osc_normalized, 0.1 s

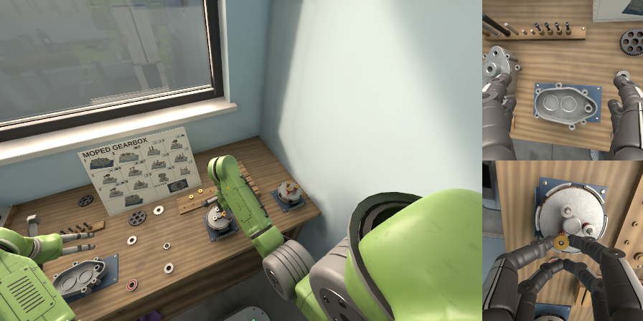R 465 -134 95, 0 0 -100, 99 16 0, 12, tips 18 -15 146, 18 13 146, -18 5 145, -18 -4 146. L 511 393 165, 40 14 -91, 3 -99 -15, 126, tips 18 74 147, 18 -74 147, -18 -74 147, -18 74 147. Base. Camera 106 -32 767, 64 -28 -72, -41 -91 0

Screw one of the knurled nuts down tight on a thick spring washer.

[-0.004, -0.001, 0.000, -0.002, 0.001, -0.049, 1.00, 0.000, 0.000, 0.000, 0.000, 0.000, 0.000, 0.000, 0.000, 0.000, 0.000, 0.000, 0.000, 0.000, 0.000, 0.000, 0.000, 0.000, 0.000, -1.00, 0.000, 0.000, 0.000, 0.000, 0.000, 0.000, 0.000, 0.000, 0.000, 0.000, 0.000, 0.000, 0.000, 0.000, 0.000]
